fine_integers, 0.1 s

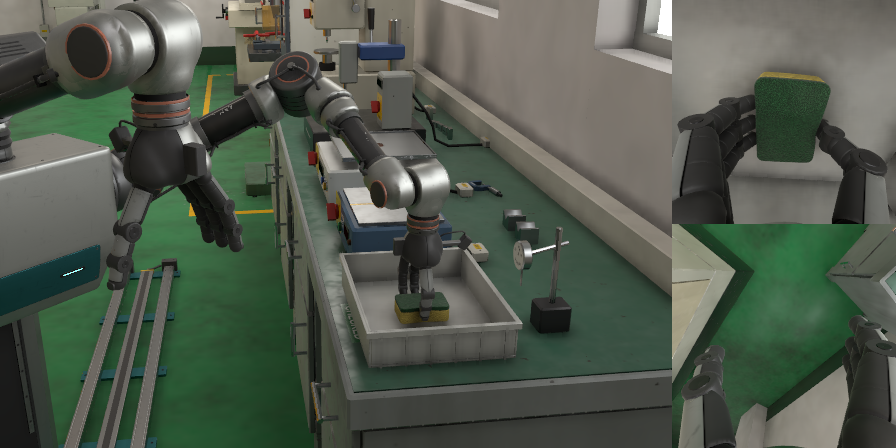R 659 -123 363, 0 0 -100, 0 100 0, 126, tips 0 -75 145, 23 74 147, 0 74 147, -23 74 147. L 582 515 35, -1 0 -100, 72 -69 -1, 57, tips 0 40 146, 23 -35 147, 0 -35 147, -23 -35 147. Base. Camera 1304 -636 696, -59 73 -35, 78 63 0
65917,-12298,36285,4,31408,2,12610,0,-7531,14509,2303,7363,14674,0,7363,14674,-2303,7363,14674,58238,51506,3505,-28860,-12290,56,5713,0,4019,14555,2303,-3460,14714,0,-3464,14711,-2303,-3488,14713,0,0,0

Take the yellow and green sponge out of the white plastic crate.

65903,-12308,36295,4,31407,4,12610,0,-7528,14510,2303,7360,14675,0,7360,14675,-2303,7360,14675,58237,51506,5705,-28751,-12541,56,4146,0,3519,14455,2303,-3296,14700,0,-3267,14693,-2303,-3286,14694,-2,-1,0
